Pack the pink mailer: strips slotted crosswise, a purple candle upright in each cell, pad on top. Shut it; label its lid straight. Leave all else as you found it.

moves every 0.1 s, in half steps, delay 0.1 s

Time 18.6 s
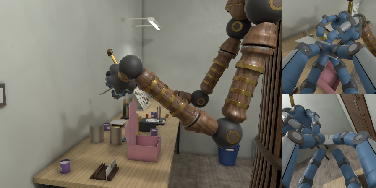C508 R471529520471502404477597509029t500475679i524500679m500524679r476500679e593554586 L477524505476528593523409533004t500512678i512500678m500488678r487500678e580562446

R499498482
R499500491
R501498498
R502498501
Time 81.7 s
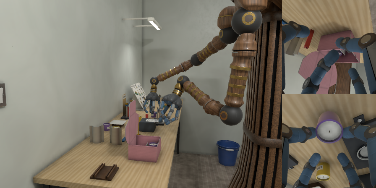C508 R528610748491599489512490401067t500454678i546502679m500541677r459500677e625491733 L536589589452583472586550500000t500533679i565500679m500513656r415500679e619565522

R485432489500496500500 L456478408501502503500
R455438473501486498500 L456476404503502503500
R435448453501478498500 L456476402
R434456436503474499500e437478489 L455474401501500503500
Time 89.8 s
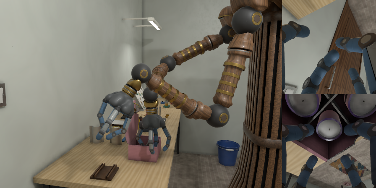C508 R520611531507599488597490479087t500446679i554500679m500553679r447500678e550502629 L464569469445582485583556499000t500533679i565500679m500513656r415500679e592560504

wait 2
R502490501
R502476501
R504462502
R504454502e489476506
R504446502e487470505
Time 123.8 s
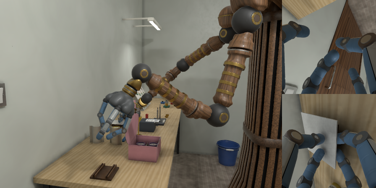C508 R467619687432572515534549420030t500476679i524500679m501526679r474499680e591505710 L464569469445582485583556499000t500533679i565500679m500513656r415500679e592560504

Rt500504500m499493499r509502498
Rt500504500m499492499r509502498
Rt500505500m499492498r509502498
Rt500505500m498496498r510503498
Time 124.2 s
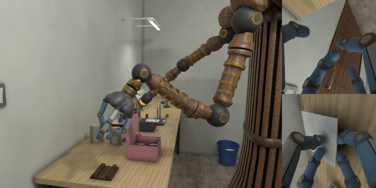C508 R467619686432572515534549420025t500479679i525500679m502524681r476497681e591505710 L464569469445582485583556499000t500533679i565500679m500513656r415500679e592560504

Rt500506500r509503498
Rt500506499r509503498
Rt500507499r510503498
Rt500508499
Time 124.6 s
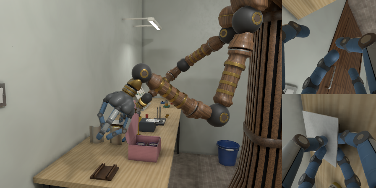C508 R467618687431571516533550420021t500483680i527501679m503524681r482497681e592505710 L464569469445582485583556499000t500533679i565500679m500513656r415500679e592560504

Rt500508499r511503498
Rt500504498i497498499m497494497r508502496
Rt500506496i492498497m496488495r511502494
Rt500509494i487498494m496484492r515503491
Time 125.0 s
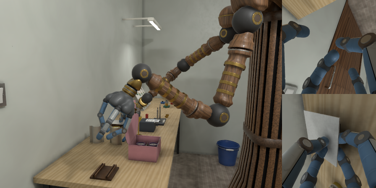C508 R467618687431570516533550420019t500486681i528502680m504525681r484497682e592506710 L464569469445582485583556499000t500533679i565500679m500513656r415500679e592560504

R503508499t500511493i485498493m496482491r518503489
hold
Rr516503491
hold
R503504499
R502492501
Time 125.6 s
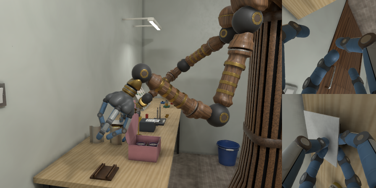C508 R467618687431570516533551420017t500487679i526503679m504523680r487496680e592506710 L464569469445582485583556499000t500533679i565500679m500513656r415500679e592560504

R497478501
R493464501
R488458504
R481456503i493498496
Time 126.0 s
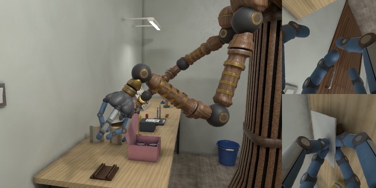C508 R466612687431571516533550420008t500489678i519502676m503517678r488498679e591502712 L464569469445582484583556498000t500533679i565500679m500513656r415500679e592560504

R479454504e467452501
R481450503t500504498i500499500m499496498r510501495
R488446504
R496454500
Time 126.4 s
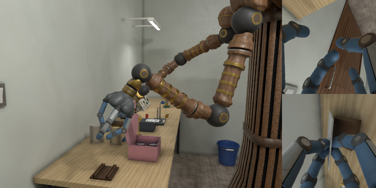C508 R461601688432572515534549420005t500490678i517501675m501514676r489500679e586490714 L464569469445582484583556499000t500533679i565500679m500513656r415500679e592560504

R499466502t500505498
R502482501m500497499
hold
Ri499500500
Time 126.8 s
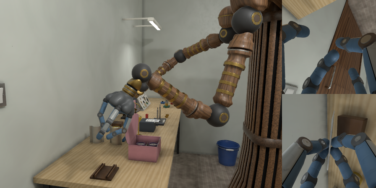C508 R461597688432572515534549420005t500490678i518501675m502514677r489500679e586487716 L464569469445582484583556499000t500533679i565500679m500513656r415500679e592560504

hold
R504496495
R515488485
R527478472m500497498
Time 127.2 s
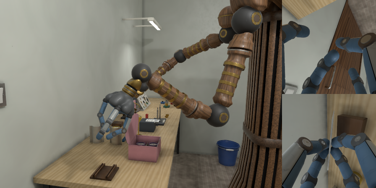C508 R462596687432572515534549420004t500490678i517501676m502514677r489500679e587487716 L464569469445582484583556498000t500533679i565500679m500513656r415500679e592560504

R543466455
R554456438m500496498
R561452430
R562450428t500505497i498499499m500495498r511500494
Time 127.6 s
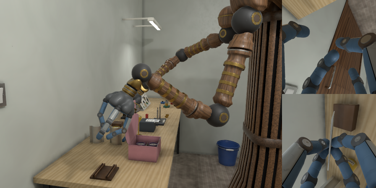C508 R471589677432572515534549420004t500490678i517501676m503514676r489500679e590485720 L464569469445582485583556498000t500533679i565500679m500513656r415500679e592560504

R562452428t500506496i497499498m500494497r513500493
R561452426i496499498r513500492e500488504
R562454424t500506496e496492500
R562456424e493496497
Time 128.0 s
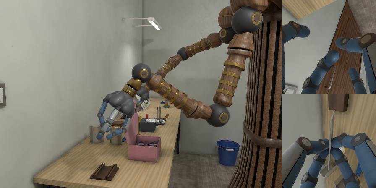C508 R486577660432572515534549420003t500491678i517501675m503514676r489501679e593482723 L464569469445582484583556499000t500533679i565500679m500513656r415500679e592560504

R562456424e488498493
R563458422e483502489
R562460419e476508484
R561462417e472512480
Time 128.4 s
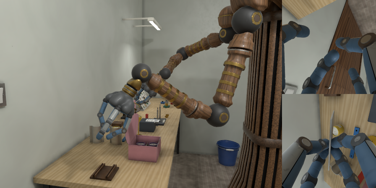C508 R500568643432572515534549420003t500491678i517501675m503513676r489501679e591482721 L464569469445582484583556499000t500533679i565500679m500513656r415500679e592560504

R559464416i497500499e467520471
R557466415e461522464
R558470413m499494497e454526455
R555474410i497500498e449532446
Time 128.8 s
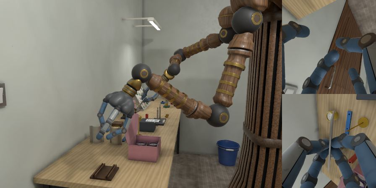C508 R511561628432572515534549420003t500491678i517502675m503514676r489501679e586485716 L464569469445582484583556499000t500533679i565500679m500513656r415500679e592560504

R552478407e444538436
R548482405501500503500e443542424
R543490401e441544413
R540498400
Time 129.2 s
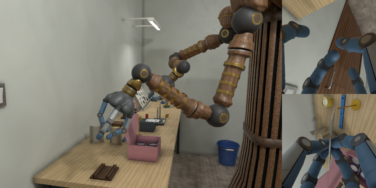C508 R522557608431571515533550420003t500491677i516502675m503513676r489501679e574493702 L464569469445582484583556499000t500533679i565500679m500513656r415500679e592560504

R531506398t500505498i499499500m499496498r511499494
R524514400t500504498i500499500m499497498r509499495
R515524400m499497499
R507532401
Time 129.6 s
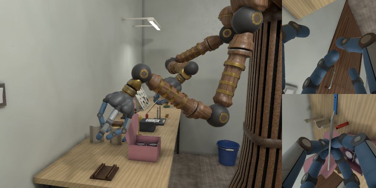C508 R528560583432571516533550420004t500490678i517502675m503514676r489501679e562506674 L464569469445582484583556499000t500533679i565500679m500513656r415500679e592560504

R499540404
R490546409t500505497i498500499m499496498r511499494
R482550412t500506497i497500499m499494497r512499493
R478554417t500506496i496500498m499494496r513499492e492518421
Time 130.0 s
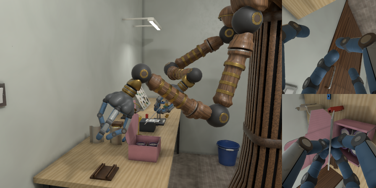C508 R526570562432571517533550420003t500491678i517502675m503514677r489501679e559514653 L464569469445582485583556499000t500533679i565500679m500513656r415500679e592560504

R475554425i497499498e493514428
R473550435r513499493e497512438
R479538452
R484524470
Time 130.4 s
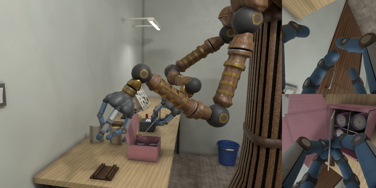C508 R522580548432571517533551420003t500491677i516502675m503513676r489501679e559517640 L464569469445582485583556499000t500533679i565500679m500513656r415500679e592560504

R493512486
hold
Rt500505497i499500500m499496498r511499494
Rt500504498i500500501m499498499r509499495
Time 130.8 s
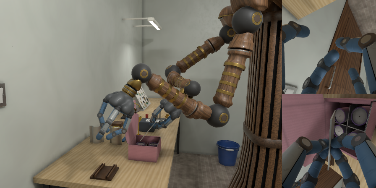C508 R520583545431571516533550420003t500490678i517501675m503513676r489501679e559517637 L464569469445582485583556499000t500533679i565500679m500513656r415500679e592560504

hold
Ri500499500
R501498503
R502498505i499499499
hold
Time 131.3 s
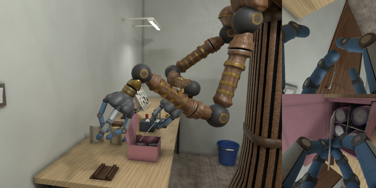C508 R520583546431571516533550420004t500490678i517502676m503514676r489501679e559517637 L464569469445582485583556499000t500533679i565500679m500513656r415500679e592560504

hold
hold
R494514498504502502500
R486532496511502500500
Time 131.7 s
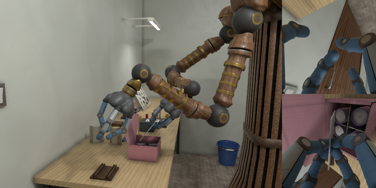C508 R520583546431571516533550420004t500490678i517502675m503514676r489501679e559518636 L464569469445582485583556499000t500533679i565500679m500513656r415500679e592560504

R484544496513502499500
R484546496512502498500t500505497i498499499m499496498r510499494
R492540499507502499500t500506497m499495498r512499494
R500532500502500496500t500506496i496500498m499494497r513499492
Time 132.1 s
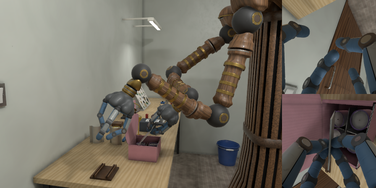C508 R516593545432570524532557424004t500490678i517502675m503514676r489501679e560520629 L464569469445582485583556499000t500533679i565500679m500513656r415500679e592560504

R509528499498500490500t500505497i498500499m499496498r511499494
R513526499496500483500t500504498i499499500m499498499r509499495
R513522499496500483500
R511516500495500487500
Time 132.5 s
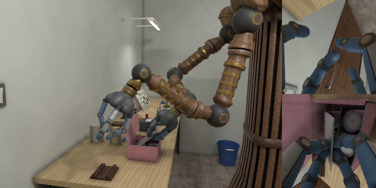C508 R518599544438575523537553424005t500490678i518502676m504514677r489500679e562522629 L464569469445582485583556499000t500533679i565500679m500513656r415500679e592560504

R506508500
Rt500505497i496498498m497495497r511500494
Rt500506496i495498497m497493496r512500493
Rt500507496i494498496m497492496r513501492
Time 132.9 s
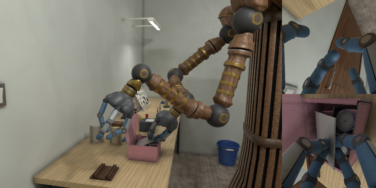C508 R518601544441578522538550423006t500490678i519503677m505515677r489499679e563522630 L464569469445582485583556499000t500533679i565500679m500513656r415500679e592560504

Rt500505497i495498497m497494497r510500494
Rt500501499i499499499m499498499r504500498
Rt500499500i501500500m500501500r499500500
Rt500499500i502500500m500502500r499500500
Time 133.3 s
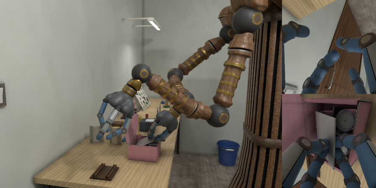C508 R518601544441578522539550423006t500490678i519503676m505515677r488499679e563522630 L464569469445582485583556499000t500533679i565500679m500513656r415500679e592560504

Rt500498500i502500500m500503500r498500500
Rt500498500i503500501m500503500r498500500
Rt500493500i507499501m499506501r494500500
Rt500490500i509498501m497508501r490500499
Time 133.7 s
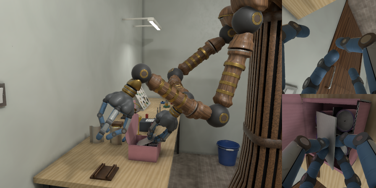C508 R518601544442578522539550423011t500487678i521503677m505518677r486499680e563522630 L464569469445582485583556499000t500533679i565500679m500513656r415500679e592560504

Rt500491500i507498501m496506501
Rt500494501i503498502m497502501
R504498502i499499501m498500501
R508498501i497499501e495494496
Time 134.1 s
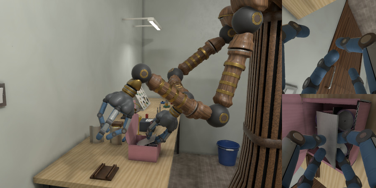C508 R518601544442578522539550423028t500477678i529501679m501524679r476499678e563522630 L464569469445582485583556499000t500533679i565500679m500513656r415500679e592560504

R513496499i496500500
R516488498i496500500
R519484497
R521478496
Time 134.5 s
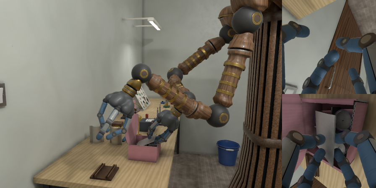C508 R521600544442578522539550423028t500476679i525500679m500524679r476499679e562522630 L464569469445582485583556499000t500533679i565500679m500513656r415500679e592560504

R526472496
R531458493
R537446494
R533452494
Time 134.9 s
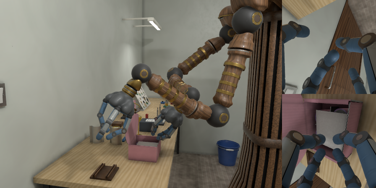C508 R527592542441578521539550423028t500476679i524500679m500524679r476499679e561521630 L464569469445582485583556499000t500533679i565500679m500513656r415500679e592560504

R525466497
R513482499
hold
hold
